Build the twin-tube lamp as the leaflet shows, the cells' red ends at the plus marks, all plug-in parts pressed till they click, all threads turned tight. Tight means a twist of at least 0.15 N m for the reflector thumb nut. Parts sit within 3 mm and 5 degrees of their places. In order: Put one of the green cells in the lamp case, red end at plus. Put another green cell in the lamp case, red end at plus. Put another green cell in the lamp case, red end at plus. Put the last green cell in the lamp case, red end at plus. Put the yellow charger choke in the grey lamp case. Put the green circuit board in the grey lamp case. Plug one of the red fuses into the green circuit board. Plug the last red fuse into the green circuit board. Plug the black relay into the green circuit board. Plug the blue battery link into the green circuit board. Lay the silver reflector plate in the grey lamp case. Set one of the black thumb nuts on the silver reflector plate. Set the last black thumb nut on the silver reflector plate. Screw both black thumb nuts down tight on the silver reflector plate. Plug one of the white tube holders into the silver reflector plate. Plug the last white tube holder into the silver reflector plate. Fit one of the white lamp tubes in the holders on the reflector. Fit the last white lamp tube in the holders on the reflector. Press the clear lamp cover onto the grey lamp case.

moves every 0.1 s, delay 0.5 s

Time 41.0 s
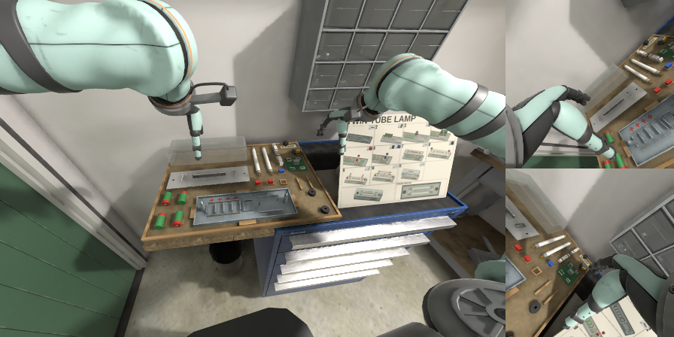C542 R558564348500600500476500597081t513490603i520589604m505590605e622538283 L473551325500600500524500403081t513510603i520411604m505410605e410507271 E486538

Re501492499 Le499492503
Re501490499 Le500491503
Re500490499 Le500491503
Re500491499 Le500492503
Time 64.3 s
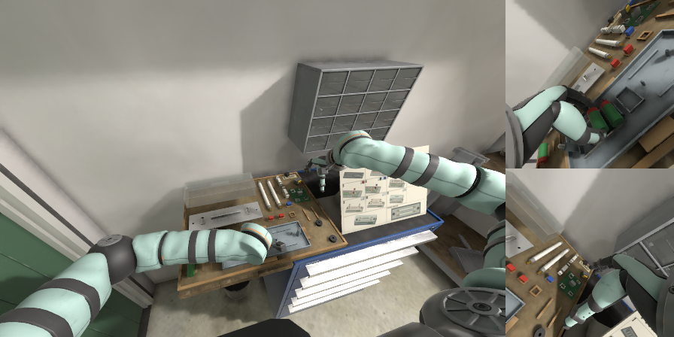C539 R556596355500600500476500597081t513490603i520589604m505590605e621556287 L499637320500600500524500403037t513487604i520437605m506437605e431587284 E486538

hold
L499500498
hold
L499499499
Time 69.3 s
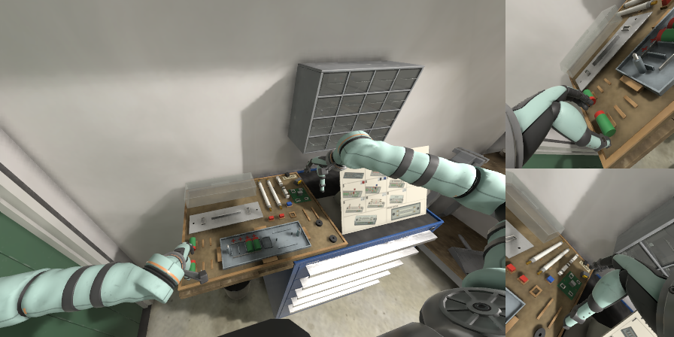C539 R556596355500600500476500597081t513490603i520589604m505590605e621556287 L453636302500600500524500403060t513497605i520425605m506425605e387581260 E486538

hold
L501506498t500495500i500505500m500505500e502502501
L501512497e503506500
L500511498500499500500e502506499
L500507499t500496500
Lt500499500
L500500498t500496500i500503500m500502500
Lt500501500i499500500m500500501
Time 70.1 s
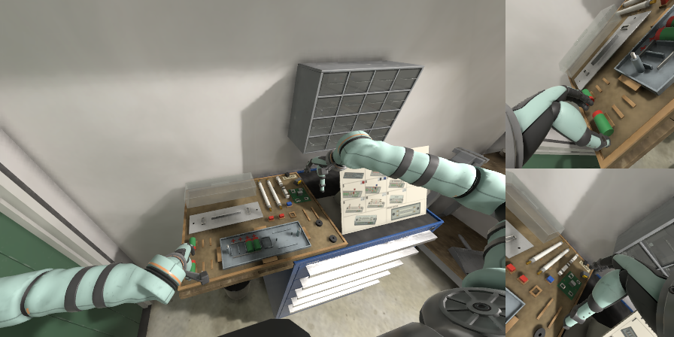C539 R556596355500600500476500597081t513490603i520589604m505590605e621556287 L454639302500600500524500403054t513494605i520428605m506428605e388582261 E486538

Lt500501500i500499500
L499499499t500498500i500503500m500503500
Lt500495500i500505500m500505500
Lm500506500
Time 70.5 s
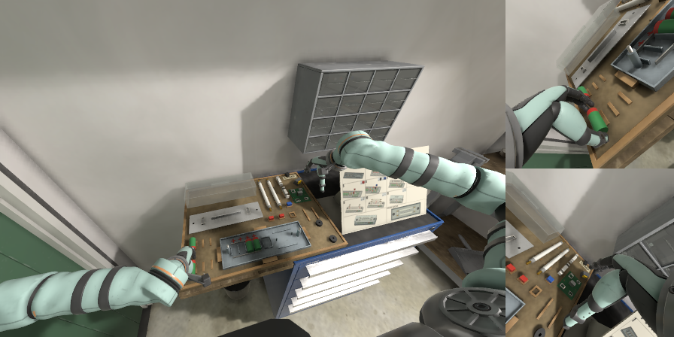C539 R556596355500600500476500597081t513490603i520589604m505590605e621556287 L454641302500600500525500403049t513491605i520430605m506430605e388583261 E486538

Lt500496500i500505500m500505500
Lt500496500i500505500m500506500
Lt500501500i500502500m500500499
Lt500494499i500502499m500502499
Lt501488498i500504499m500505498
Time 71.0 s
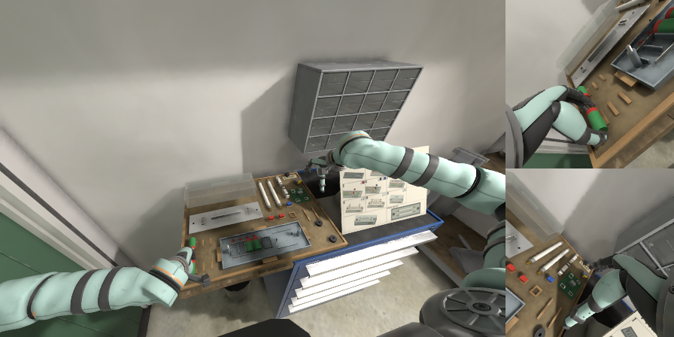C539 R556596355500600500476500597081t513490603i520589604m505590605e621556287 L454641302500600500525500403041t513488605i520434605m505434606e388583260 E486538

Lt501483497i499506499m500507498
Li499507499
Lt501490499i499506499m500506499
hold
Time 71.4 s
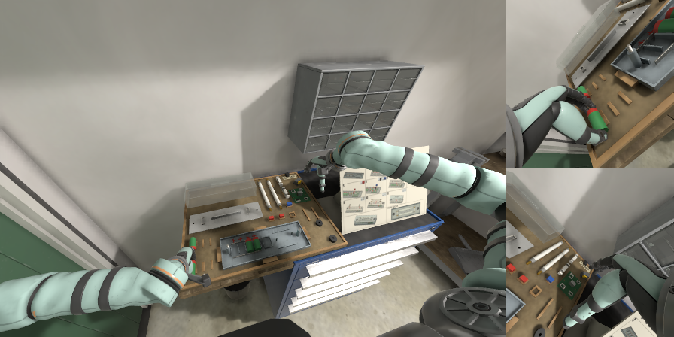C539 R556596355500600500476500597081t513490603i520589604m505590605e621556287 L454641302500600500525500403040t513488605i520436605m505436605e388583260 E486538

hold
L500492499
L500484499
L504471500
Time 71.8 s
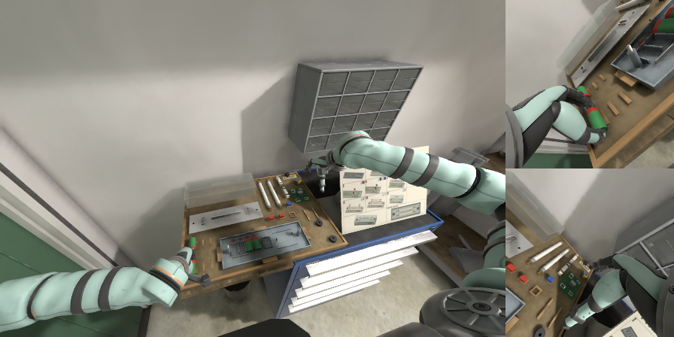C539 R556596355500600500476500597081t513490603i520589604m505590605e621556287 L454641302500600500525500403038t513486604i520436605m506436605e388583260 E486538

L511461503e505483517
L525466509t500487498m500506499e518488528
L538478515t500485497i500507499m500507498e533495535
L545489518500500500500t501484497e541500535
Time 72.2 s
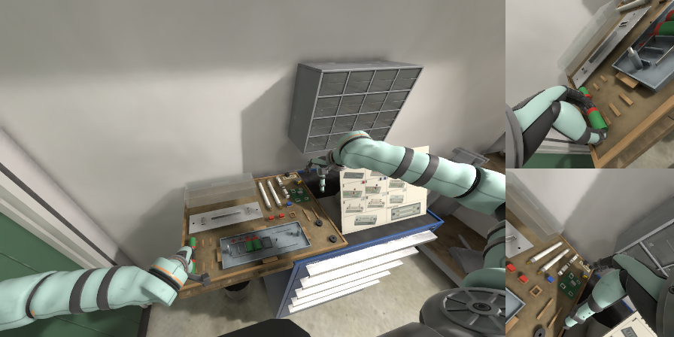C539 R556596355500600500476500597081t513490603i520589604m505590605e621556287 L454638302500600500525500403038t513487605i520437605m506436605e388582261 E486538

L547495519m499508498
L547499518
L545502517
L536513513
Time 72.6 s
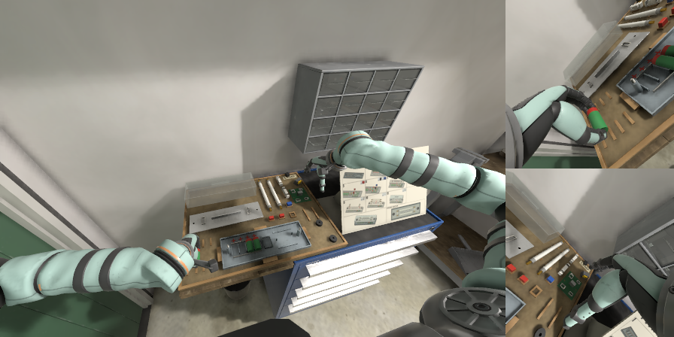C539 R556596355500600500476500597081t513490603i520589604m505590605e622556288 L465625306500600500525500403037t513487604i520437605m506436605e396577272 E486538

L526523509
L515524505
L506520502
L501513500
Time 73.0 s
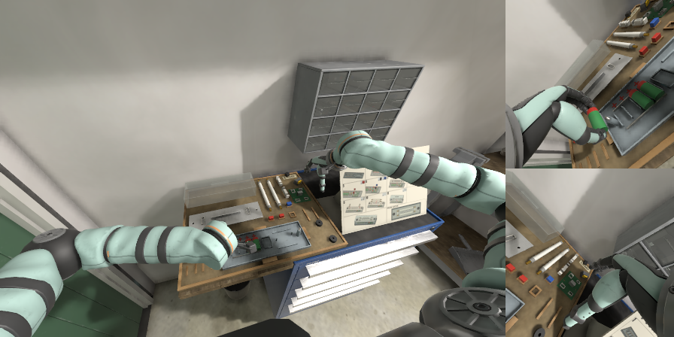C539 R556596355500600500476500597081t513490603i520589604m505590605e621556287 L485625314500600499525500403037t513486604i520437605m505436605e416579283 E486538

L499505499
Lt501487498m500507498
Lt501489499i499505500m500506499
hold
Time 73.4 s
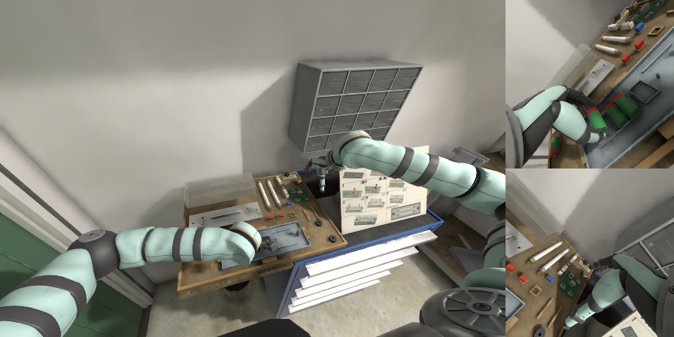C539 R556596355500600500476500597081t513490603i520589604m505590605e621556287 L493635318500600500525500403037t513486604i520437605m505436605e425584284 E486538

hold
Li499506499
hold
hold
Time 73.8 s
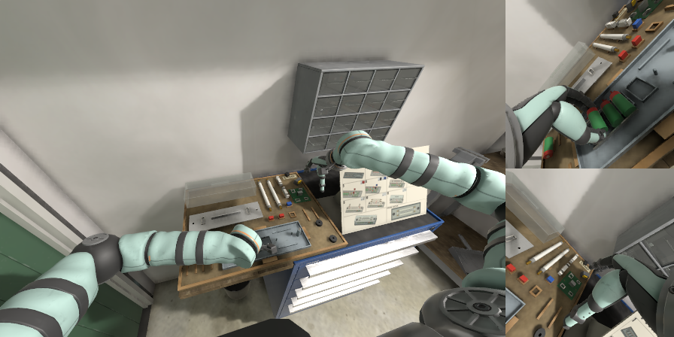C539 R556596355500600500476500597081t513490603i520589604m505590605e621556287 L493637318500600500525500403037t513487604i520437605m505436605e425585283 E486538

L499499499
L498500499
L499503499
L499505498
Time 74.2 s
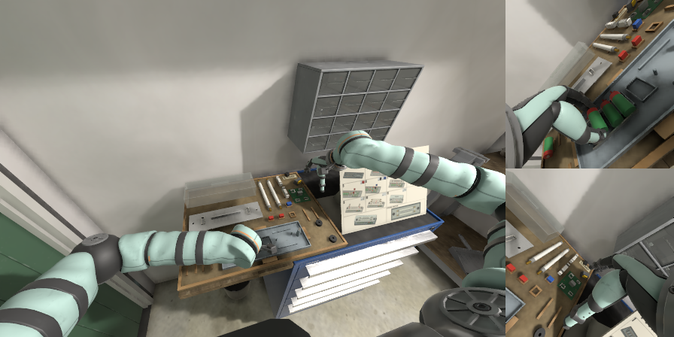C539 R556596355500600500476500597081t513490603i520589604m505590605e621556287 L493637318500600500525500403038t513487605i520437606m505437606e425585283 E486538

L499505498
L499504499
L499502499501501500500
L499501499
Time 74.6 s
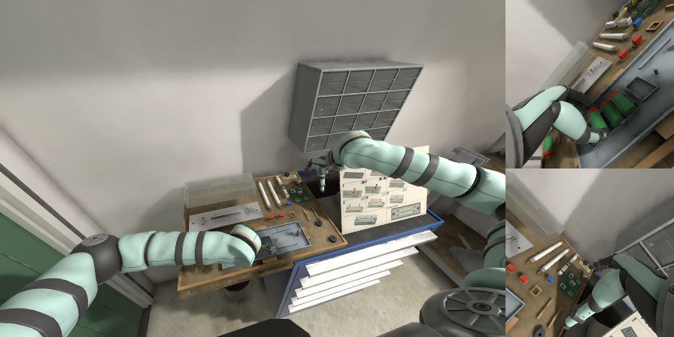C539 R556596355500600500476500597081t513490603i520589604m505590605e621556287 L493638318500600500525500403038t513487605i520437605m505437606e425586283 E486538

hold
Lt500488498m500505499
Lt500486498m500506499
Lt500484497i500507499
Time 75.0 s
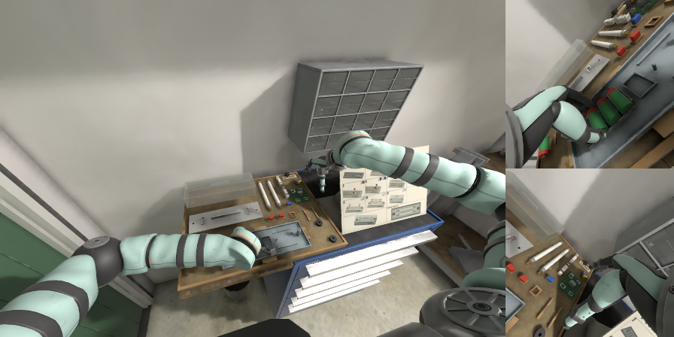C539 R556596355500600500476500597081t513490603i520589604m505590605e621556287 L493640318500600501524501403038t513487605i520437605m505437605e425587282 E486538

hold
hold
Lt500492499i499504499m500504499
L500499499t500501500i499500500m500501500
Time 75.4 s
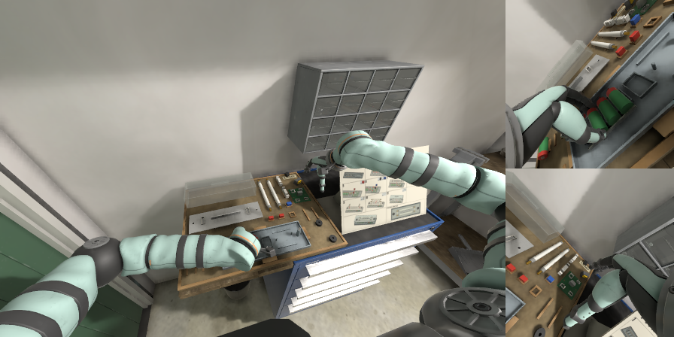C539 R556596355500600500476500597081t513490603i520589604m505590605e621556287 L493640318500600501524501403037t513487605i520437605m505437605e425587282 E486538

Lt500501500i500499500m500499500
Lt500501500i500498500m500498500
L499499498t500501500i500497500m500497500
Lt500502500i500497500m500496500
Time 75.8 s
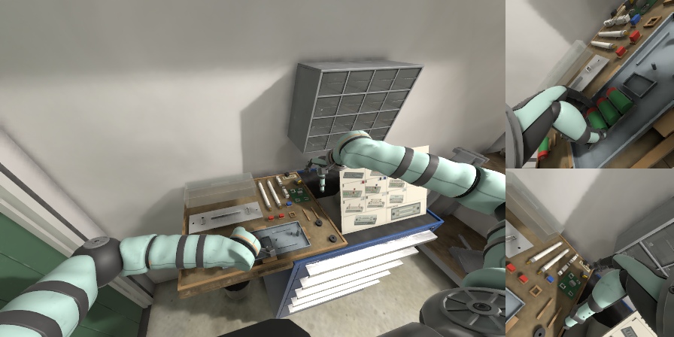C539 R556596355500600500476500597081t513490603i520589604m505590605e621556287 L493640318500600501524501403037t513487605i520437605m505437605e425587282 E486538

Lt500508500i500491500m500490500
Li500490500m500490500
hold
Li500497500
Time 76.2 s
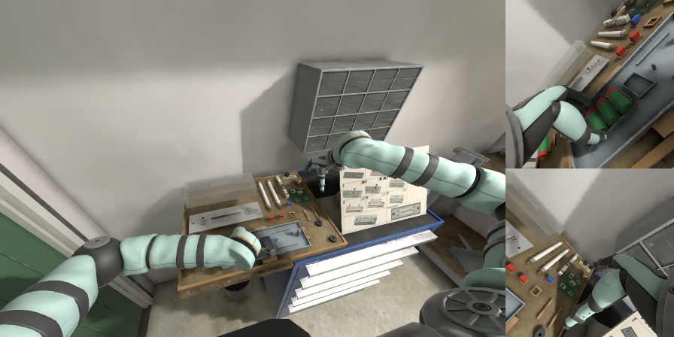C539 R556596355500600500476500597081t513490603i520589604m505590605e621556287 L493640318500600501524501403042t513489605i520435605m505435605e425587282 E486538

hold
hold
L499497499
L499495499
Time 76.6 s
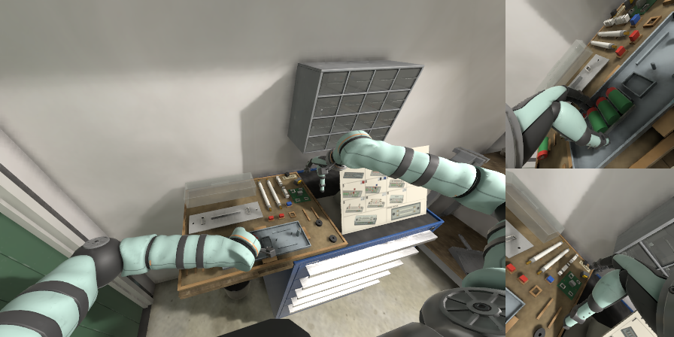C539 R556596355500600500476500597081t513490603i520589604m505590605e621556287 L493640318500600501524501403059t513496605i520425606m505425605e425587282 E486538

L499491499
L500487499
L494481499
L484473499499500500500e485484503
L473474500e474482500
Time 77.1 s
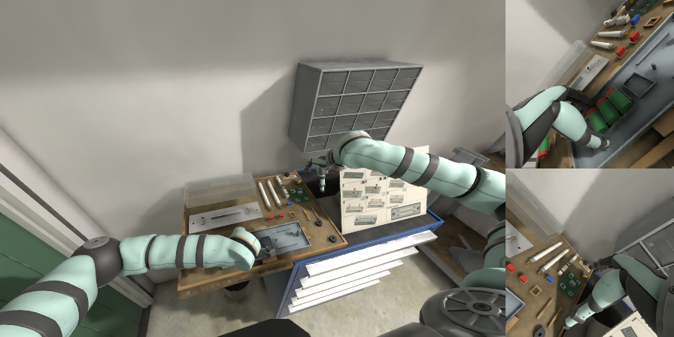C539 R556596355500600500476500597081t513490603i520589604m505590605e621556287 L493640318500600501524501403060t513497605i520424606m505424605e425587282 E486538

L462484501498500500500
L454494501497500500500
L452497502497500499500
L453498502
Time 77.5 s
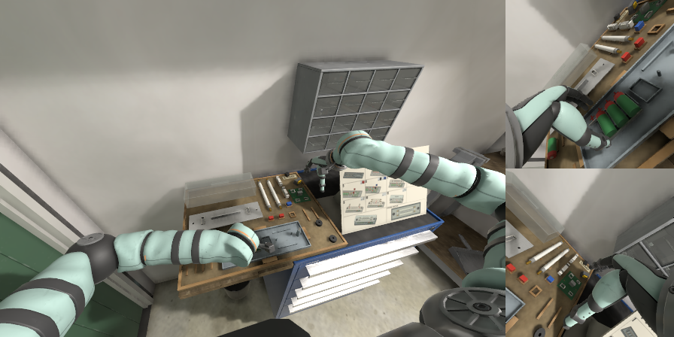C539 R556596355500600500476500597081t513490603i520589604m505590605e621556287 L490632318500600500524500403060t513497605i520424606m505424605e421583283 E486538

L454499502498499500500
L457504501497499500500
L461511501
L471514501499500500500
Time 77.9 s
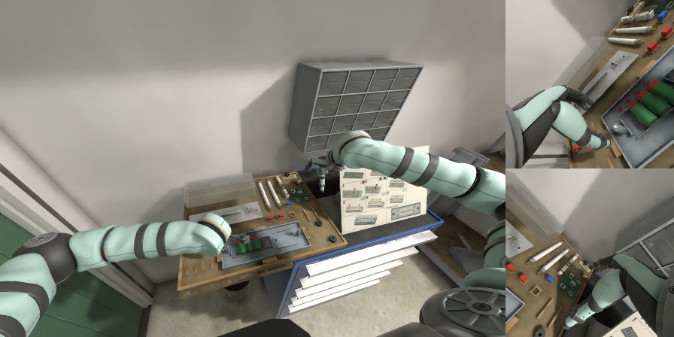C539 R556596355500600500476500597081t513490603i520589604m505590605e621556287 L472627319501600497524497403060t513497605i520424606m505424605e404578278 E486538

L484515500
L493512499
L498507499
hold
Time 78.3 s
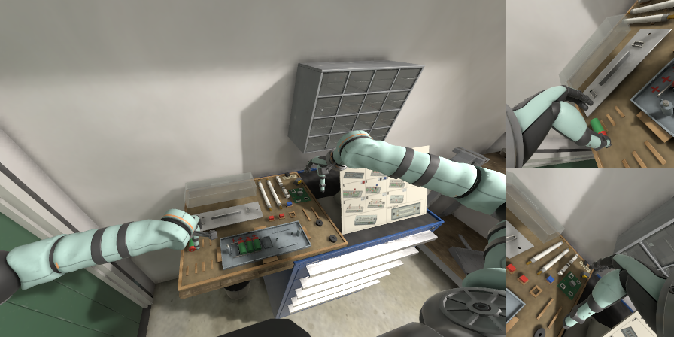C539 R556596355500600500476500597081t513490603i520589604m505590605e621556287 L453630320502600494524494403060t513497605i520424606m505424605e391576267 E486538

hold
L500499499
hold
hold
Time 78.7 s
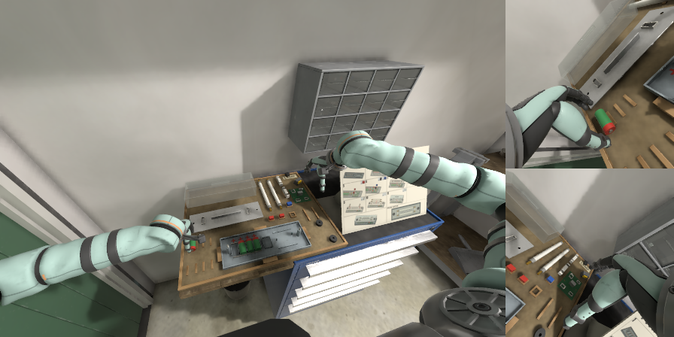C539 R556596355500600500476500597081t513490603i520589604m505590605e621556287 L448636321502600493524493403060t513497605i520424606m505424605e389578264 E486538

hold
L501505498t500496500i500504500m500505500
L502511498
L501510499t500496500i500504500
L499507499t500499500i500499500m500501500
Lt500494500i500502500m500503500
